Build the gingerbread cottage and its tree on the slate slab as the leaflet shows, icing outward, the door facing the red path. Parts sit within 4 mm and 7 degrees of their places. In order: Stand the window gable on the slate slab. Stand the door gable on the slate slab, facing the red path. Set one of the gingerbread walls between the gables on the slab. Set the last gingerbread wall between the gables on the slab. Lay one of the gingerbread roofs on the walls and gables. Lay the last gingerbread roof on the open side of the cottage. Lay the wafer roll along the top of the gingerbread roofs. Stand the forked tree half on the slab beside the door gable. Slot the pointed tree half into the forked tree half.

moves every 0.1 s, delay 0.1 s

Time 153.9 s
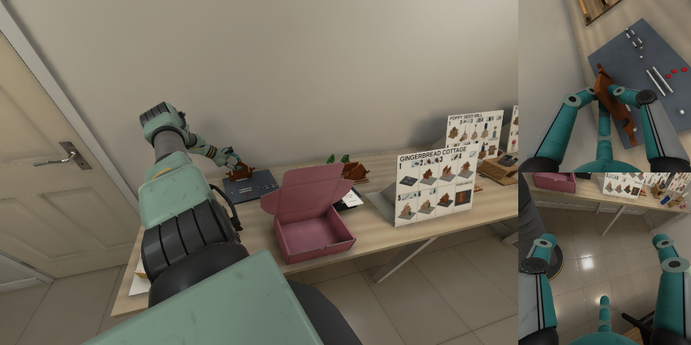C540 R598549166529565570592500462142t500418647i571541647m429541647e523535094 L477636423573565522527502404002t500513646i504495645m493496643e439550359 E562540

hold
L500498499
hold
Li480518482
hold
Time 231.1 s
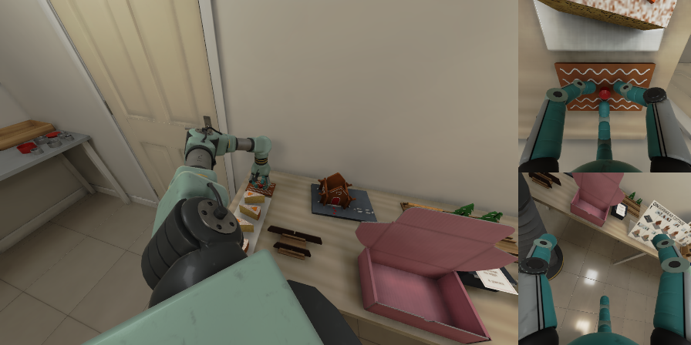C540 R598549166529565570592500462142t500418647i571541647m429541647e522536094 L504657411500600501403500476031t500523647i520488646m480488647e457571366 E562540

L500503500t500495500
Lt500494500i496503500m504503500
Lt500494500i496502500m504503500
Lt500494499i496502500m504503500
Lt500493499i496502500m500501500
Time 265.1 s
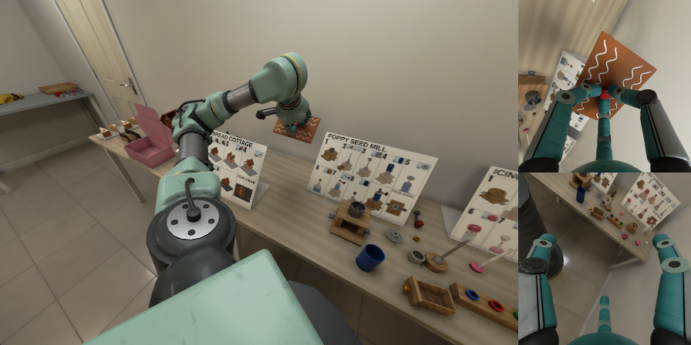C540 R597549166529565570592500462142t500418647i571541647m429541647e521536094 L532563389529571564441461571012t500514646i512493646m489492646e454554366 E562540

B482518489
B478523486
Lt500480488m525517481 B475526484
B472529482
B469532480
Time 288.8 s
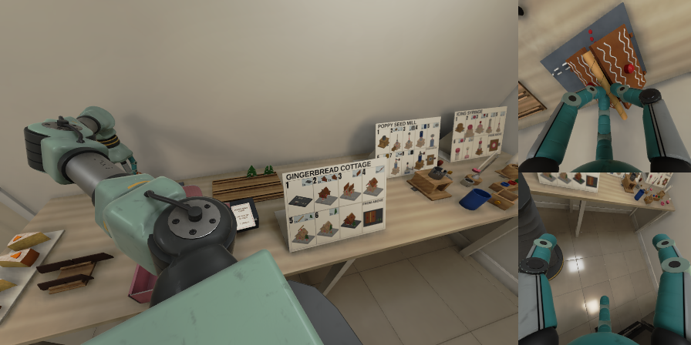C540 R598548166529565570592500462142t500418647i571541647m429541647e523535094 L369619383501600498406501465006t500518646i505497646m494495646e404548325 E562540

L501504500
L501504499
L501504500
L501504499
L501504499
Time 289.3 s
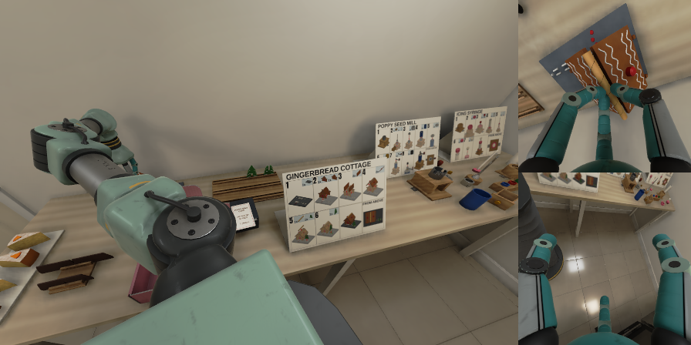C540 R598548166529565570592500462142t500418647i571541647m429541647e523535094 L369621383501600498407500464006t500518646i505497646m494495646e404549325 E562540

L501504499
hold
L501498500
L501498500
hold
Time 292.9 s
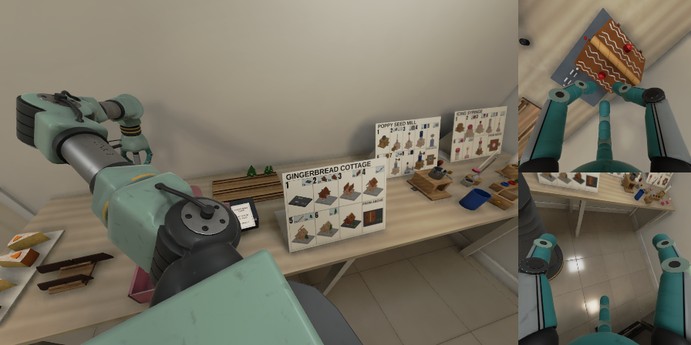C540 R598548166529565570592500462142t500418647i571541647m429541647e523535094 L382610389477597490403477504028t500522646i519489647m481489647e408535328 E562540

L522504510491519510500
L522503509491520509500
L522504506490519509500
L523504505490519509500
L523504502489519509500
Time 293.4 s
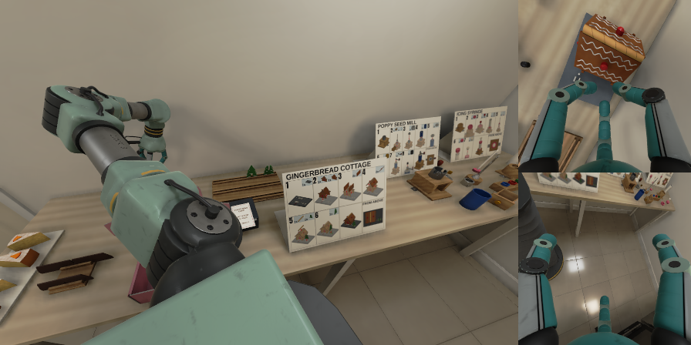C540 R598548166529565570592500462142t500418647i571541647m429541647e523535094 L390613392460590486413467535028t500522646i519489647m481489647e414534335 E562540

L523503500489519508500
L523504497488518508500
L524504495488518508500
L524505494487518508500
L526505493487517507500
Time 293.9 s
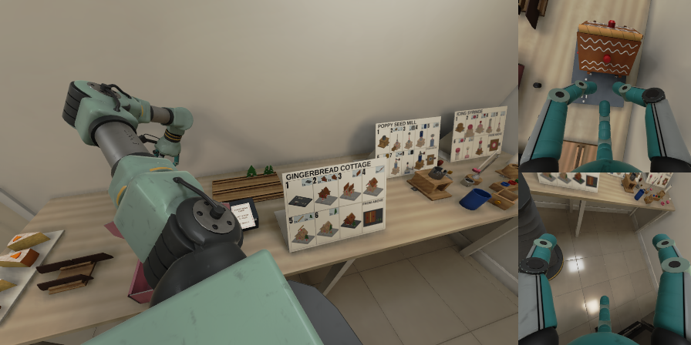C540 R598548166529565570592500462142t500418647i571541647m429541647e523535094 L399614392446582484429465561028t500522646i519489647m481489647e418534340 E562540

L527505493486516507500
L530505494486515507500
L530505497487514506500
L529505499489511505500
L522504500492508503500
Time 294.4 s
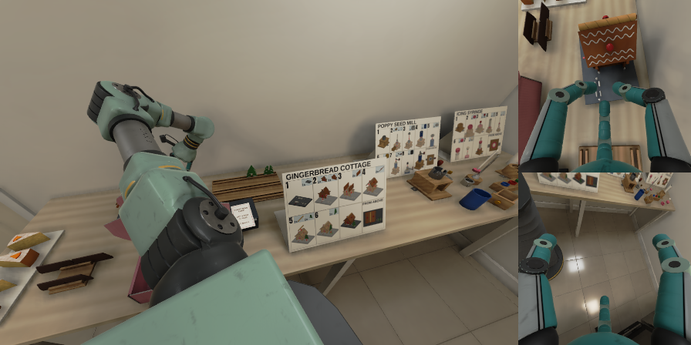C540 R598548166529565570592500462142t500418647i571541647m429541647e523535094 L412617390433572482451475583028t500522646i519489647m481489647e425536348 E562540

L516502499495505502500
L508500499497503501500
L503499499
hold
hold
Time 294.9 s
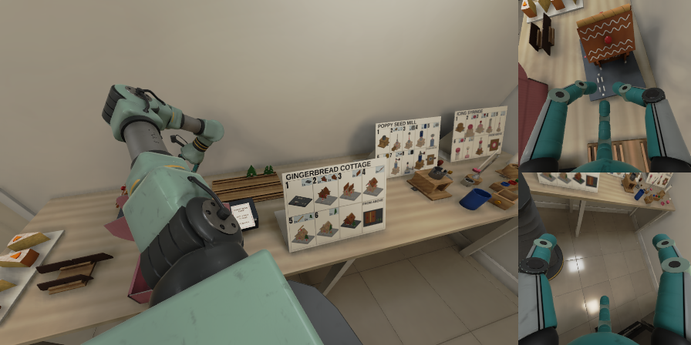C540 R598548166529565570592500462142t500418647i571541647m429541647e523535094 L416618390431570482455478587028t500522646i519489647m481489647e428538350 E562540

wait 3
L499499499
hold
hold
L500498499
hold
hold
B504499500
B512497500
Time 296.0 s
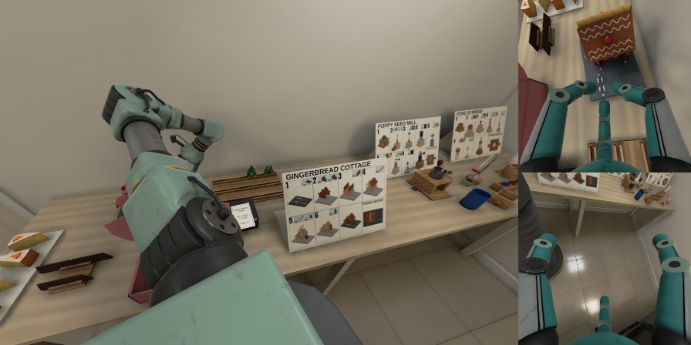C540 R598548166529565570592500462142t500418647i571541647m429541647e523535094 L416618390431570482455478587028t500522646i519489647m481489647e428538350 E562540

B521494500
B530492500
B538489500
B546487500
B553485500
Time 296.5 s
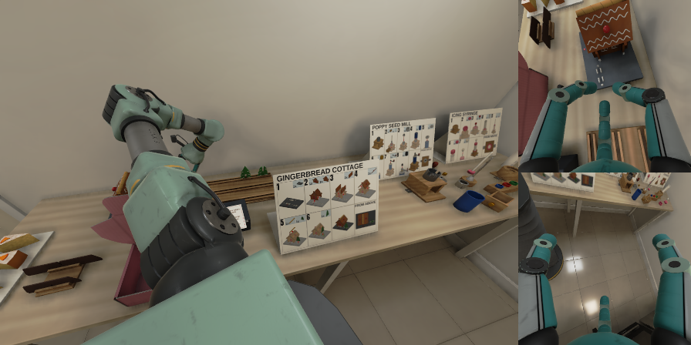C540 R598548166529565570592500462142t500418647i571541647m429541647e527535095 L417618390431570482455478587028t500522646i519489647m481489647e431538351 E562540

B559484500
B563483500
B566482500
B569481500
B571480500
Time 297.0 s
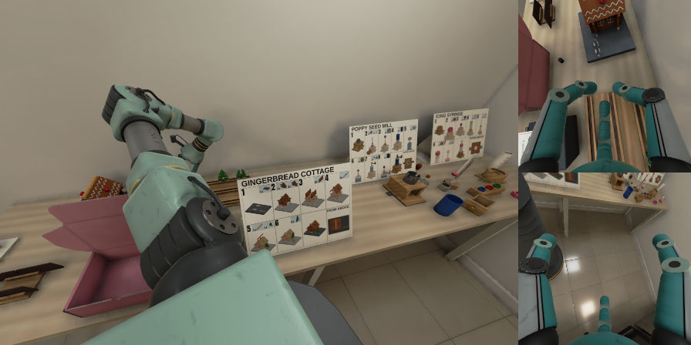C540 R598548166529565570592500462142t500418647i571541647m429541647e527535095 L416618390431570482455478587028t500522646i519489647m481489647e432538351 E562540

B572480500
B571480500
B568481500
B564482500
B560484500
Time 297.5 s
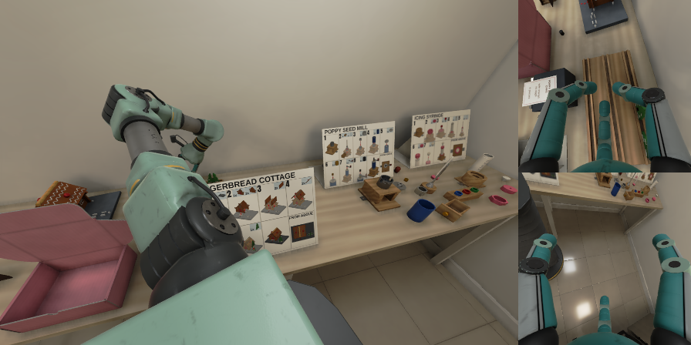C540 R598548166529565570592500462142t500418647i571541647m429541647e525535095 L416618390431570482455478587028t500522646i519489647m481489647e430538350 E562540

B555485500
B548487500
B540488500
B532491500
B524493500
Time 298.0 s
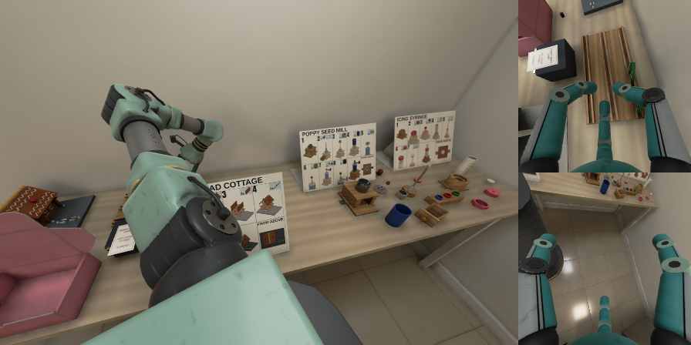C540 R597548166529565570592500462142t500418647i571541647m429541647e521535094 L415618390431570482455478587028t500522646i519489647m481489647e426538349 E562540

B515496500
hold
hold
hold
hold
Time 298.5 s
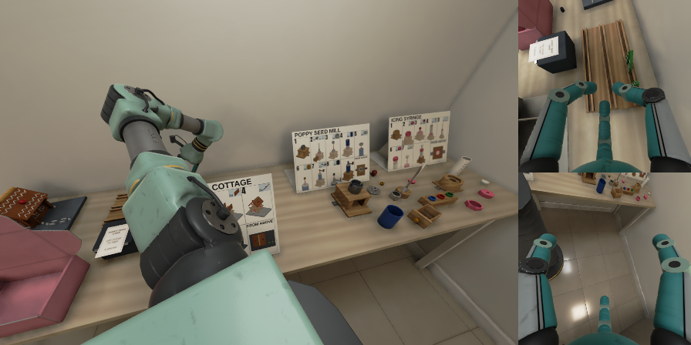C540 R597548166529565570592500462142t500418647i571541647m429541647e522535094 L415618390431570482455478587028t500522646i519489647m481489647e427538349 E562540

hold
hold
hold
hold
hold
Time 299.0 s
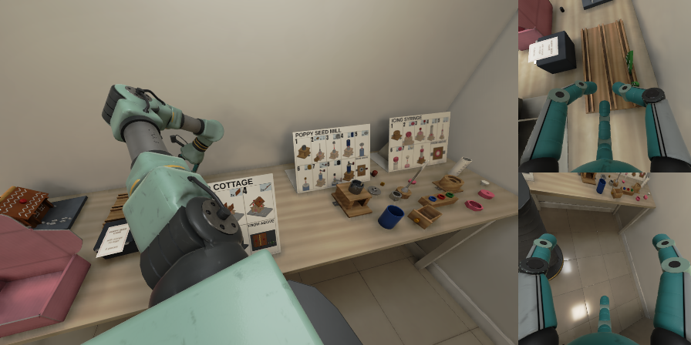C540 R598548166529565570592500462142t500418647i571541647m429541647e523535094 L416618390431570482455478587028t500522646i519489647m481489647e427538350 E562540

L499499500
L497503506499501501500
L495507514497503501500
L492512526493507503500
L489515535489510504500
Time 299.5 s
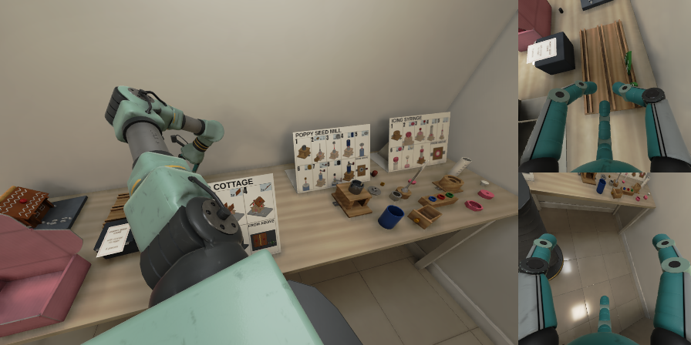C540 R598548166529565570592500462142t500418647i571541647m429541647e523535094 L415619392430569482456479588028t500522646i519489647m481489647e429540351 E562540

L488520537486512506500
L488525531485513506500
L492530520487511506500
L495532510490509504500
L498528503494506503500
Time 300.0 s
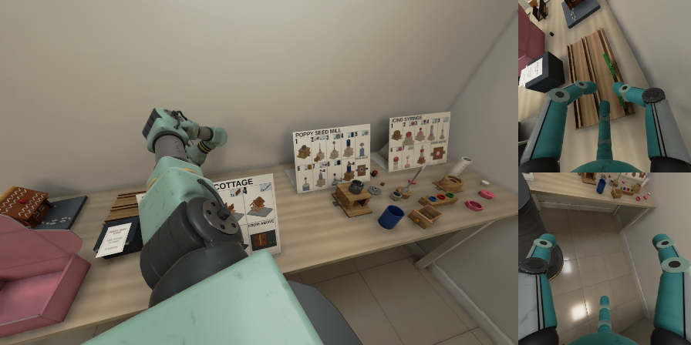C540 R598548166529565570592500462142t500418647i571541647m429541647e523535094 L410628405423561480472495596028t500522646i519489647m481489647e440556359 E562540

L499520500
L500510499499502501500
hold
L499500499
hold
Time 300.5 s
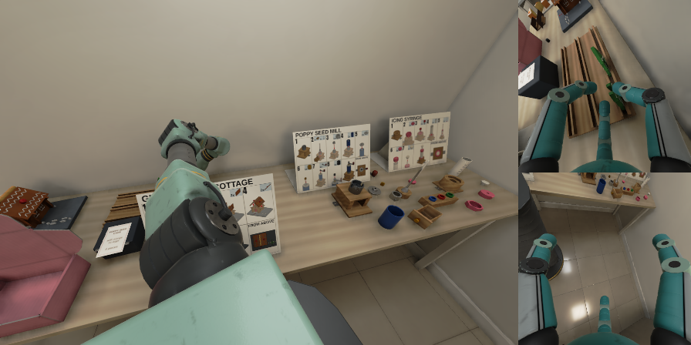C540 R598548166529565570592500462142t500418647i571541647m429541647e523535094 L410637407420557481477500597028t500522646i519489647m481489647e445563361 E562540

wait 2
L500502499
L500507499
L500514500
L500519500
L500520500
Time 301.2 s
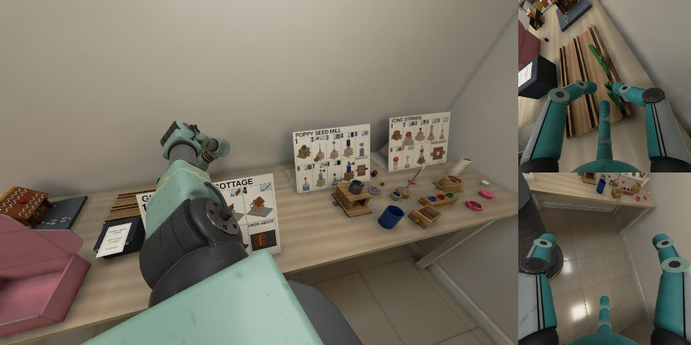C540 R598548166529565570592500462142t500418647i571541647m429541647e523535094 L410640407420557481477500597028t500522646i519489647m481489647e447567362 E562540

L500518499
L500513499
L500509499
hold
hold
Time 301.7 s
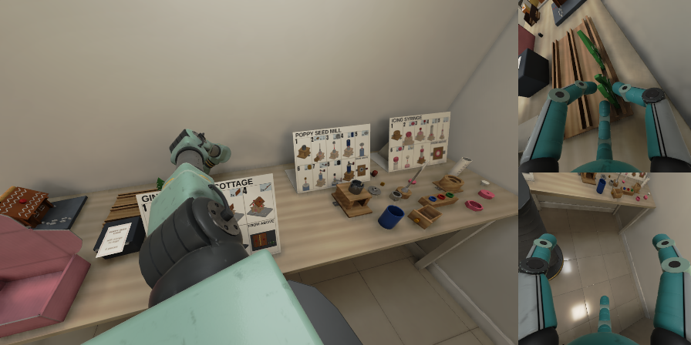C540 R598548166529565570592500462142t500418647i571541647m429541647e523535094 L410647407420557481477500597028t500522646i519489647m481489647e450572362 E562540

hold
Lt500497500i496502500m503502500
Lt500496500m504502500
Lt500496500i495503500m504502500
Lt500496500i495503500m504502500
Lt500496500i495503500m504503500
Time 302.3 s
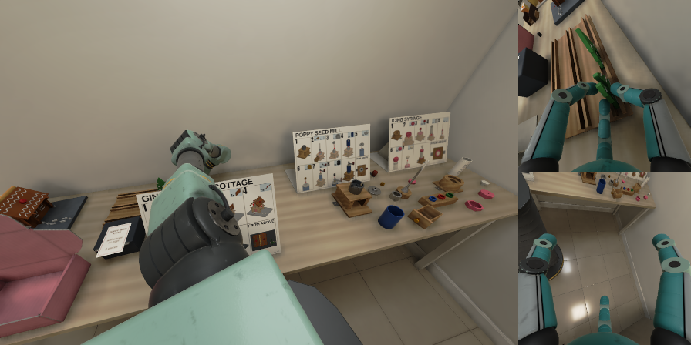C540 R598548166529565570592500462142t500418647i571541647m429541647e523535094 L410648407420557481477500597020t500518646i515491647m484491647e450572362 E562540

Lt500496500i495503500m504503500
Lt500496500i495503500m504503500
Lt500501500i499501499m505503500
Lm505503500
Lm506503499
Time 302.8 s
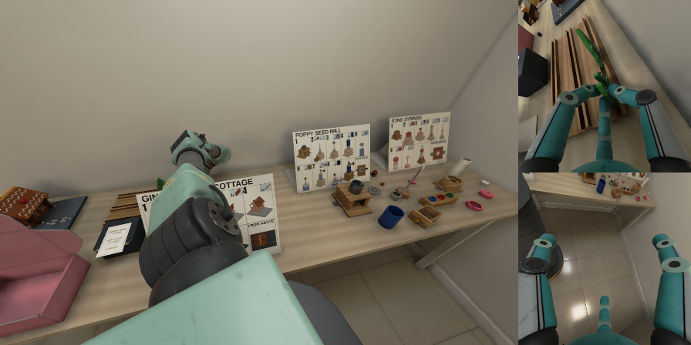C540 R598548166529565570592500462142t500418647i571541647m429541647e523535094 L410648407420557481477500597011t500516647i510494647m490494647e450572362 E562540

Lm506504499
Lt500494498i494503497m507505496
Lt500485493i484509490m516510488
Lt500478488i476514482m524515479
Lt500478487i476514481m524515478
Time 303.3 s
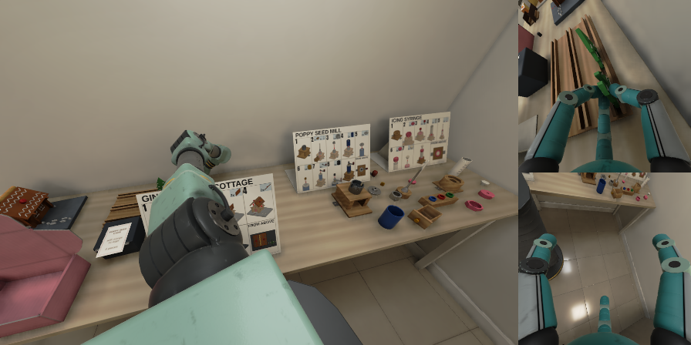C540 R598548166529565570592500462142t500418647i571541647m429541647e523535094 L410648407420557481477500597004t500515646i507496645m495496646e450572362 E562540

Lm524515479
hold
hold
L499495499
L499489499
L499481499
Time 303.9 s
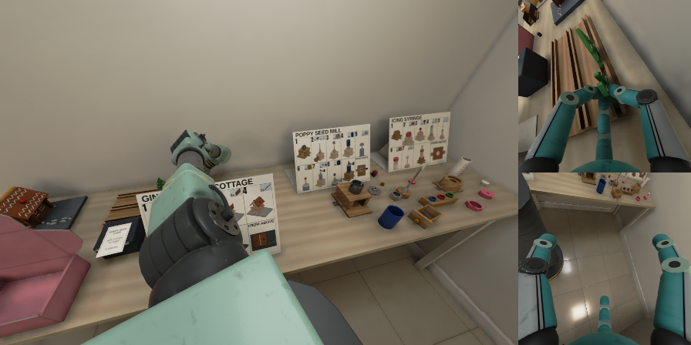C540 R598548166529565570592500462142t500418647i571541647m429541647e523535094 L410648407420557481477500597002t500514646i506496644m496496646e450572362 E562540

L500473498
L500463495499500500500
L500453492498500500500
L500447488498501499500
L501447485498502499500
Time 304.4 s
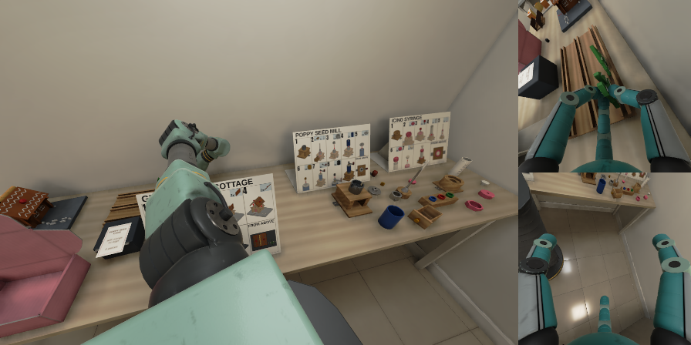C540 R598548166529565570592500462142t500418647i571541647m429541647e523535094 L410636406420557481477501597002t500514646i506496644m496496646e444562361 E562540

L501453485498503500500
L501461487
L501472491e487483490
L501480494500500500500e490491493
L500489497
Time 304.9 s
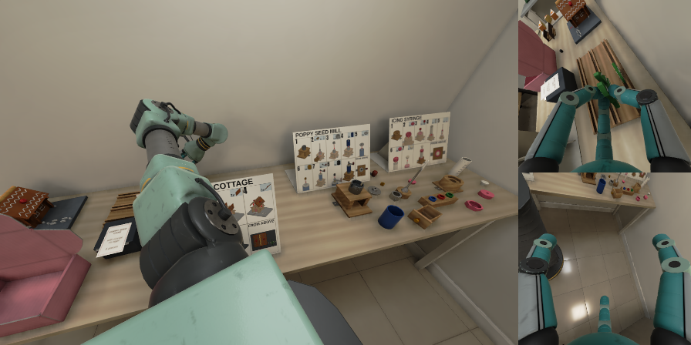C540 R598548166529565570592500462142t500418647i571541647m429541647e523535094 L410616401420557483481503598002t500514646i506496644m496496646e433547355 E562540

L500495498
hold
hold
hold
B495502503
B485506507
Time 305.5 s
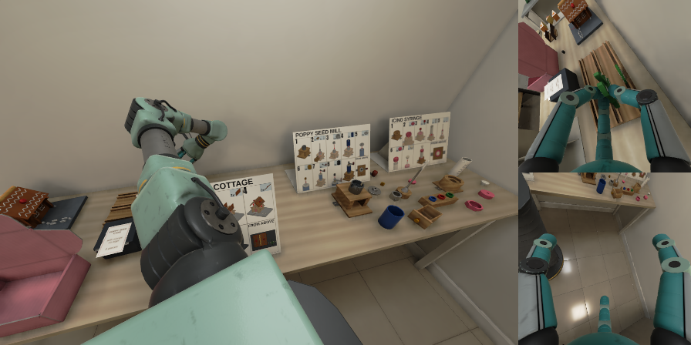C540 R598548166529565570592500462142t500418647i571541647m429541647e523535094 L411614400420557483481503598002t500514646i506496644m496496646e433546355 E562540

B473511513
B463515518
B453518523
B445521527
B439524530
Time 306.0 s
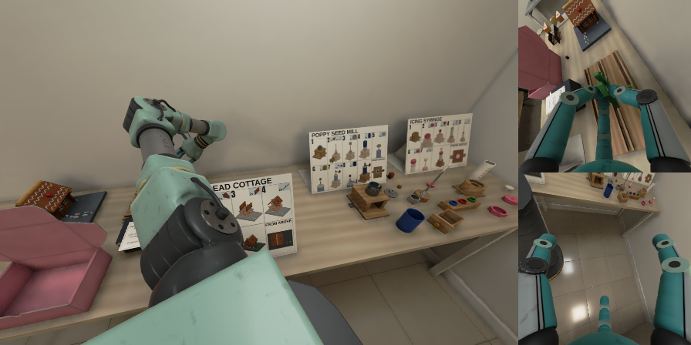C540 R597548165529565570592500462142t500418647i571541647m429541647e520535094 L409614400420557482481503598002t500514646i506496644m496496646e431546354 E562540

B435525532
B433526533
B433526533
B434525532
B438523530
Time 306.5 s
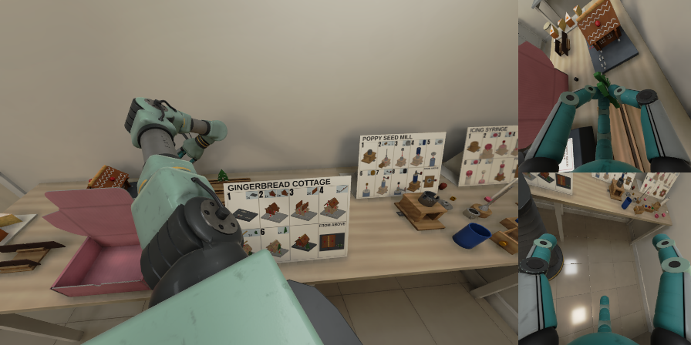C540 R598548166529565570592500462142t500418647i571541647m429541647e523535094 L410615400420557482481503598002t500514646i506496644m496496646e433546355 E562540

B444521528
B452519524
B461516519
B472512514
B484507508
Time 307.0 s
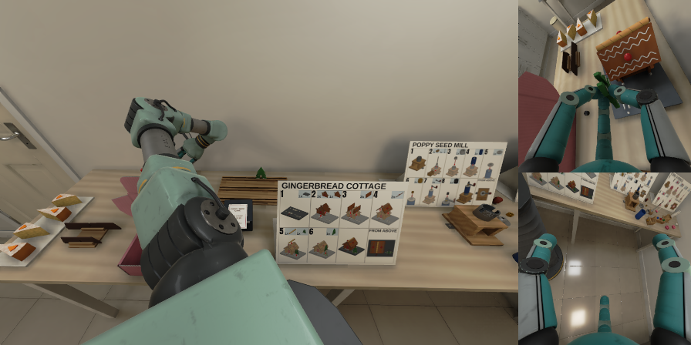C540 R598548166529565570592500462142t500418647i571541647m429541647e525535094 L411615400420558483481503598002t500514646i506496644m496496646e434546355 E562540

hold
hold
hold
hold
hold
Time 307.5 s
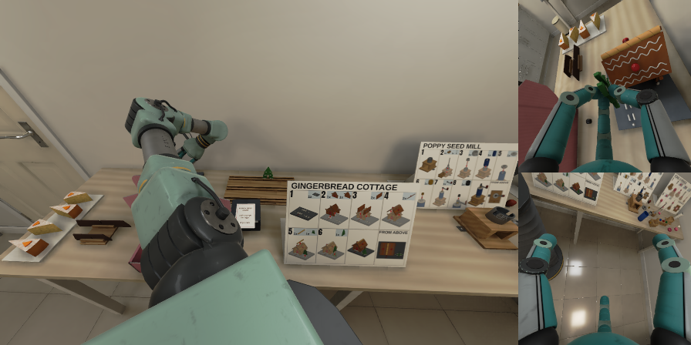C540 R598548166529565570592500462142t500418647i571541647m429541647e522535094 L410614400420557483481503598002t500514646i506496644m496496646e432546355 E562540

hold
hold
hold
hold
L503504497
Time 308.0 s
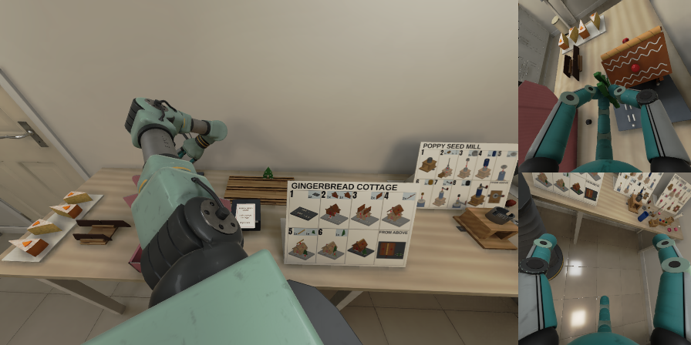C540 R598548166529565570592500462142t500418647i571541647m429541647e523535094 L411615400420557482481503598002t500514646i506496644m496496646e433546355 E562540

L506512495500501500500
L510525491501503500500
L513535489502505500500
L516542492503507500500
L517543499504509501500
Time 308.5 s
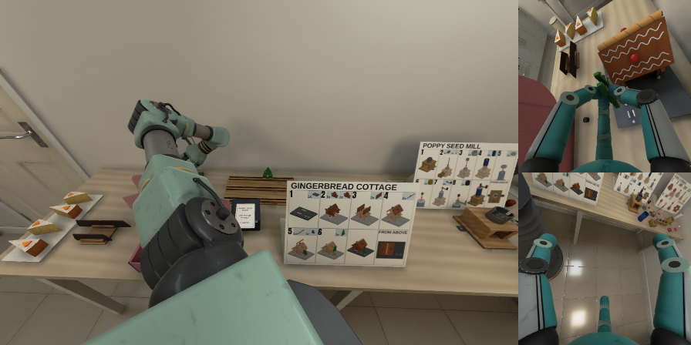C540 R598548166529565570592500462142t500418647i571541647m429541647e523535094 L413622398419557485483502599002t500514646i506496644m496496646e434548356 E562540

L514539504503508500500
L508533506503506500500
L503524504
L501516502501502500500
L500508500
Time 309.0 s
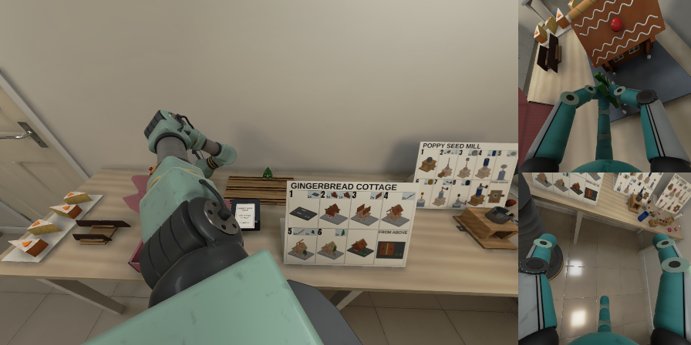C540 R598548166529565570592500462142t500418647i571541647m429541647e523535094 L418638400418557496493498600002t500514646i506496644m496496646e439556359 E562540

hold
hold
hold
hold
L499499499501501499500
L498501498
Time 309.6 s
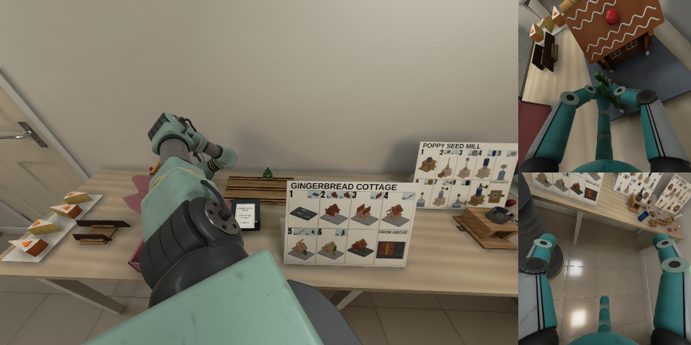C540 R598548166529565570592500462142t500418647i571541647m429541647e523535094 L418641400418557497494498600002t500514646i506496644m496496646e441558360 E562540

L497503498
L498504499501500500500
L499505500
L500505500
L500506499
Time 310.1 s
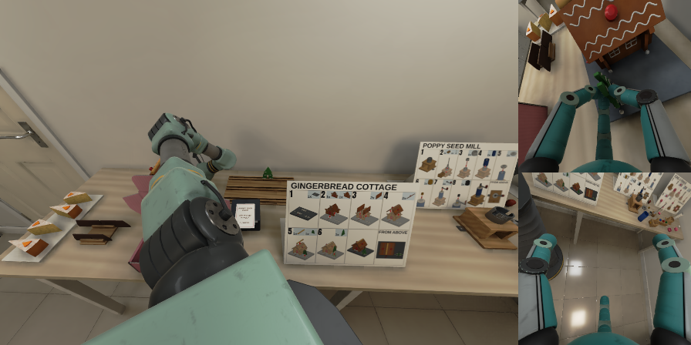C540 R598548166529565570592500462142t500418647i571541647m429541647e523535094 L418643400418557498495496600002t500514646i506496644m496496646e441559360 E562540

L500505499
L500505499
L500505499
L500506499
L500506499
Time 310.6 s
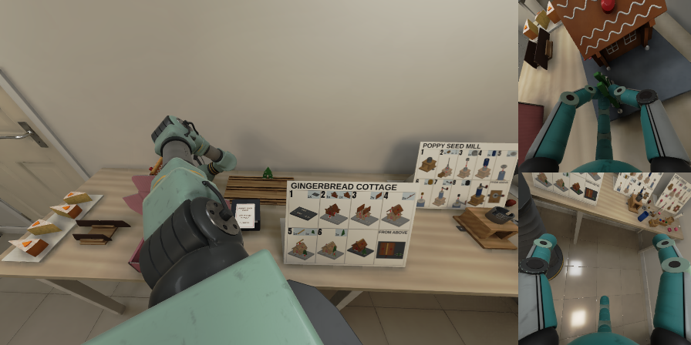C540 R598548166529565570592500462142t500418647i571541647m429541647e523535094 L418646400418557498495496600002t500514646i506496644m496496646e442560360 E562540

L500505499
L500498499
hold
hold
hold
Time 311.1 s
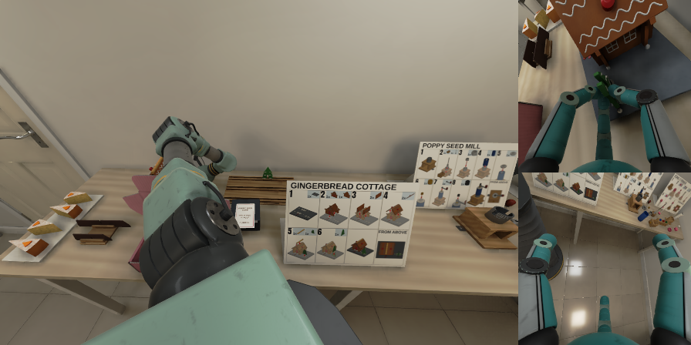C540 R598548166529565570592500462142t500418647i571541647m429541647e523535094 L418646400418557498495496600002t500514646i506496644m496496645e442561360 E562540

hold
hold
Lt500484492i482510488m519512486
L499499499t500494498i494504497m507504496
Lt500501500i501500500m499500500
Lt500502500i502499500m498499500
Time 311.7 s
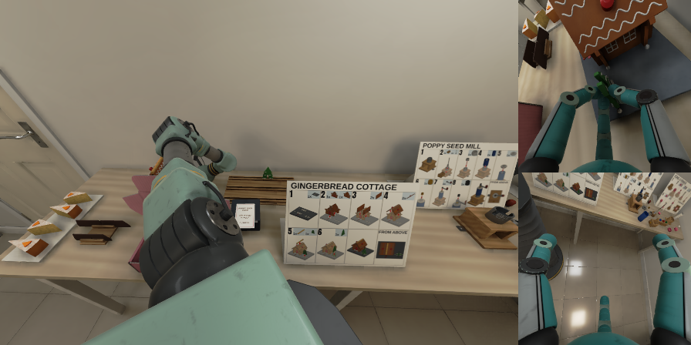C540 R598548166529565570592500462142t500418647i571541647m429541647e523535094 L418646400418557498495496600003t500515646i506496645m495496646e442561360 E562540

Lt500503499i503499499m498499499
Lt500503499i503498499m497498499
Lt500505500i506497501m490495500
Li506496502m490496501
Lt500500501i506497502
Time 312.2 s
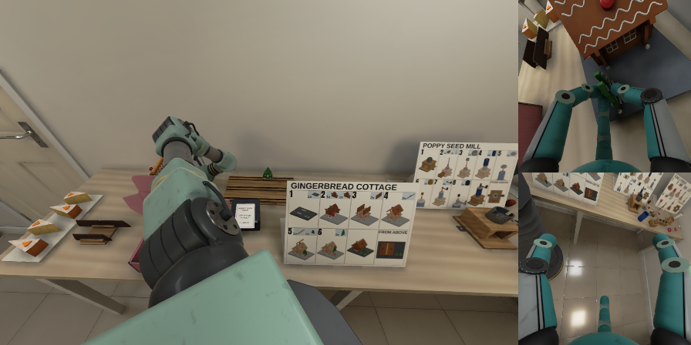C540 R598548166529565570592500462142t500418647i571541647m429541647e523535094 L418646400418557498495496600013t500520646i511494644m491493645e442561360 E562540

hold
hold
L500493499i502499501
L500487499
L500477499
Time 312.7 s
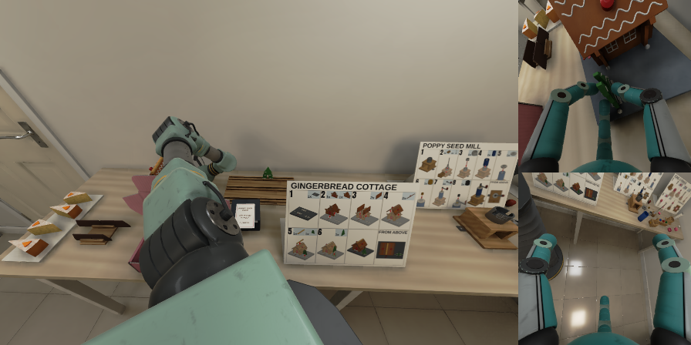C540 R598548166529565570592500462142t500418647i571541647m429541647e523535094 L418646400418557498495496600023t500520647i517490646m483490646e441560360 E562540

L500469499
L504461500504502497500
L511457501508504494500
L526459505512507490500
L541466509514509488500
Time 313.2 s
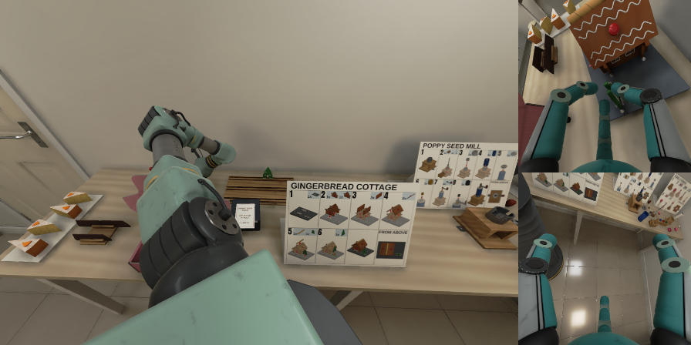C540 R598548166529565570592500462142t500418647i571541647m429541647e523535094 L419633400420560502497492600024t500520647i517490647m483490646e436551357 E562540

L553476514514510485500
L559484516512511483500
L560489518510511481500
L559491518507511480500e497506499
L558491519505511479500e499506500
